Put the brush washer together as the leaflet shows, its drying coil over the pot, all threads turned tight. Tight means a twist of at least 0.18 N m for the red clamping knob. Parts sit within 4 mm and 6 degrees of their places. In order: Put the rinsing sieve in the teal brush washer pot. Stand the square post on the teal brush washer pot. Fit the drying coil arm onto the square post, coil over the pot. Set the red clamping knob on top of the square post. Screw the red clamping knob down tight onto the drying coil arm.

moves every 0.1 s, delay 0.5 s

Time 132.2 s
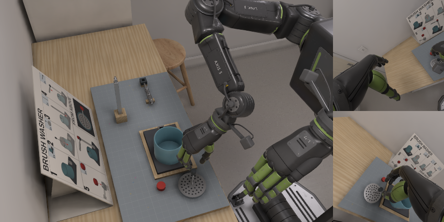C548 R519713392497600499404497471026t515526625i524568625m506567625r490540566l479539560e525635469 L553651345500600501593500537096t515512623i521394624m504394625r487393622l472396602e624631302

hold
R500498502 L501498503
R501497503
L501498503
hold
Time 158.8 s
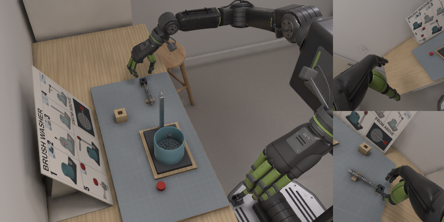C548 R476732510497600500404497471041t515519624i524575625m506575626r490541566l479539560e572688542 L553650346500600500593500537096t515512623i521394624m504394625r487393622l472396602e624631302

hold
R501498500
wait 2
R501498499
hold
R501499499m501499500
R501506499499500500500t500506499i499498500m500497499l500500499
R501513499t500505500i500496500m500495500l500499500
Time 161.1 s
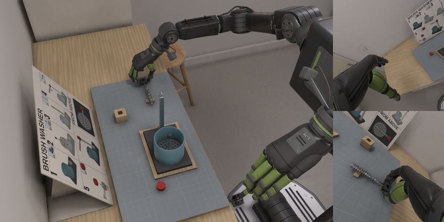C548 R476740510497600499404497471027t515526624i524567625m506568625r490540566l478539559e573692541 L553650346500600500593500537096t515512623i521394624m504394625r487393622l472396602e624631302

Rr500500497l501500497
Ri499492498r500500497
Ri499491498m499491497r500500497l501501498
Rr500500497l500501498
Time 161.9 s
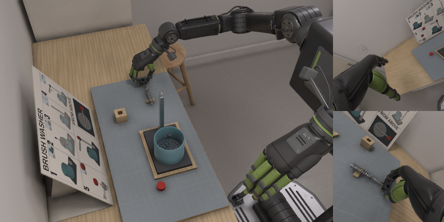C548 R476740510497600499404497471021t516530623i524566625m507566625r490540561l479539556e573692541 L553650346500600500593500537096t515512623i521394624m504394625r487393622l472396602e624631302

R531468477498501499500m500492497r499501499l500501499
R536470473497501499500
R536469472
R534469471498500498500r500501499l500501499
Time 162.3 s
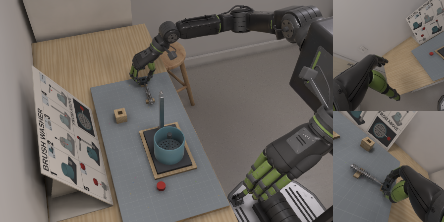C548 R477736509497600499404497471021t516529623i524565625m506565625r490541558l479540553e574689543 L553650346500600500593500537096t515512623i521394624m504394625r487393622l472396602e624631302

R531468469497500498500
R526467466497501499500
R520466464498501499500
R512468464498500498500
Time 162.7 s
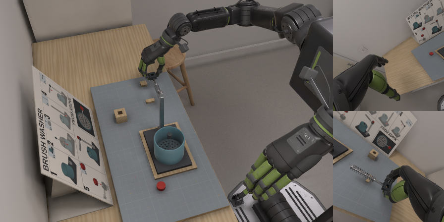C548 R490723499497600496404496473021t516529623i524565625m506565625r490542557l478541552e580687546 L553650346500600501593500537096t515512623i521394624m504394625r487393622l472396602e624631302

R506470465497500499500
R502476470e473456500
R500482479498501499500e479470497
R498486485e482501490
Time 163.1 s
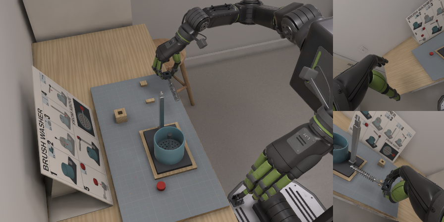C548 R502709485498600493404496474021t516529623i524565625m506565625r490542556l478542551e576683547 L553650346500600500593500537096t515512623i521394624m504394625r487393622l472396602e624631302

R497487484
R496487484498500500500
R494484479
R490477469498500499500
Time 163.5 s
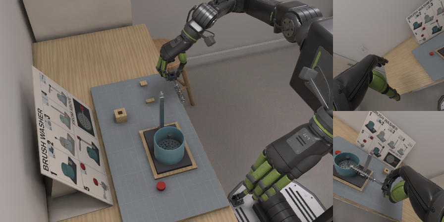C548 R503698471499600491403496474021t516529623i524565625m506565625r490542556l478542551e565667547 L553650345500600500593500537096t515512623i521394624m504394625r487393622l472396602e624631302

R488472461
R488472461498500500500
R490478469
R494489480
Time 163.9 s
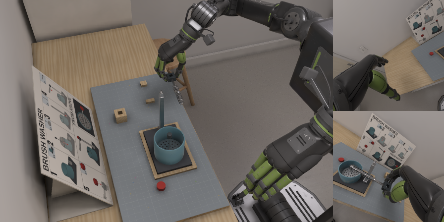C548 R502692464500599488403497476021t515529623i524565625m506565625r490542556l478542551e555676538 L553650346500600500593500537096t515512623i521394624m504394625r487393622l472396602e624631302

R498500490499501500500
R500507497
R501509500
hold
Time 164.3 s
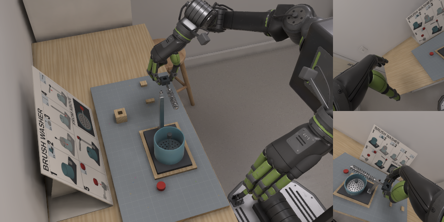C548 R496682448501599485403497476021t516529623i524565625m506565625r490542556l478542551e539679519 L552651345500600500593500537096t515512623i521394624m504394625r487393622l472396602e624631302

hold
hold
hold
R501500500
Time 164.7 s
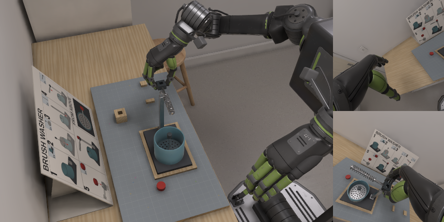C548 R494682444501599485403497477021t516529623i524565625m506565625r490542556l478542551e538680516 L553650345500600500593500537096t515512623i521394624m504394625r487393622l472396602e624631302

R501502500500499500500
R501503500
R501503500
R501503500
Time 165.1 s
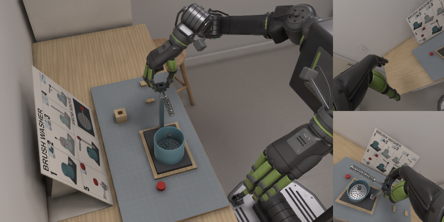C548 R494683444501599485403497477021t516529623i524565625m506565625r490542556l478542551e538681517 L553650345500600501593500537096t515512623i521394624m504394625r487393622l472396602e624631302

R501504500
R501505500
R502505500
R502504501
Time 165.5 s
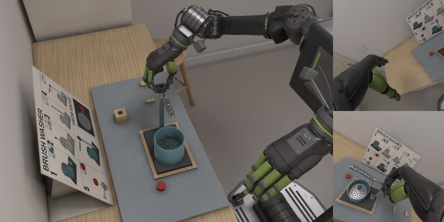C548 R494685444501599485403497476021t516529623i524565625m506565625r490542556l478542551e539681517 L553650345500600501593500537096t515512623i521394624m504394625r487393622l472396602e624631302

R501504501
hold
R501502500
hold
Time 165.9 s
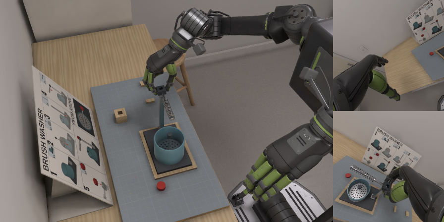C548 R494687444501599485403497476021t516529623i524565625m506565625r490542556l478542551e540682518 L553650345500600501593500537096t515512623i521394624m504394625r487393622l472396602e624631302

hold
R501501500501496500500
R501500500501492500500
R501500501500491500500
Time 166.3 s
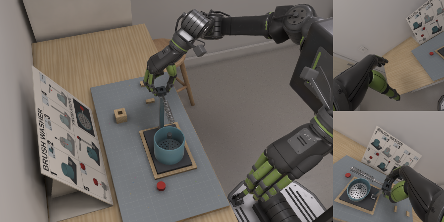C548 R494688444501599485403497476021t516529623i524565625m506565624r490542556l478542551e540683518 L553650345500600501593500537096t515512623i521394624m504394625r487393622l472396602e624631302

R501500501499493500500t500517495m500493498r500501500
R501500501500501499500
R501501500500508499500
R502501499500512500500
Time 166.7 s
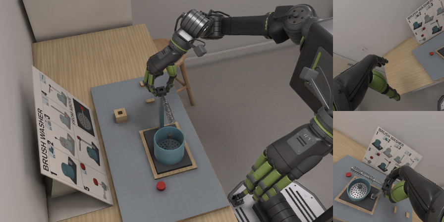C548 R494688444501599486405497470021t516529623i524565625m506565624r490542556l478542551e540682518 L553650345500600501593500537096t515512623i521394624m504394625r487393622l472396602e624631302

R502500500500513500500
R501501500500511500500
R501501500500507500500
R502501500500500500500
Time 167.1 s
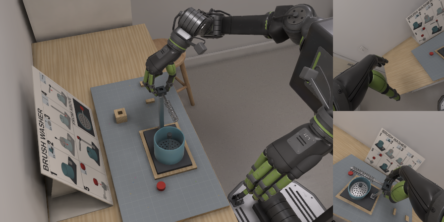C548 R494688444502599485404497471021t515529623i524565625m507565625r490543556l478542551e540682518 L553650346500600501593500537096t515512623i521394624m504394625r487393622l472396602e624631302

R501501500500494499500
R501502501500492499500
R501502501500493500500
hold
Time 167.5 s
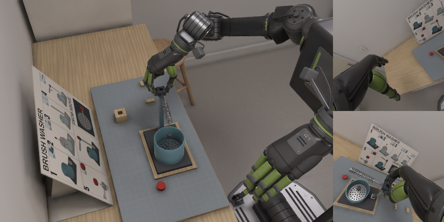C548 R494688444499599485401497486021t515529623i524565625m507566625r490543556l478542551e539683516 L553650345500600501593500537096t515512623i521394624m504394625r487393622l472396602e624631302

hold
hold
R501497501
R501493501
